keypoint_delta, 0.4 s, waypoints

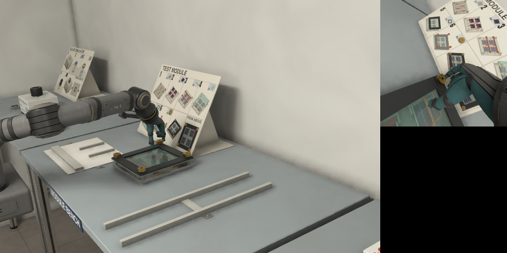R -154 513 1458, -1 100 0, 46 1 89, 40, tips 13 5 105, 12 79 105, 5 36 62. Base. Camera 565, -2 30 95, 100 8 0

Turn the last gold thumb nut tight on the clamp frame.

R487500479503501504499501496t500500500i499494501m500500500 B500500500
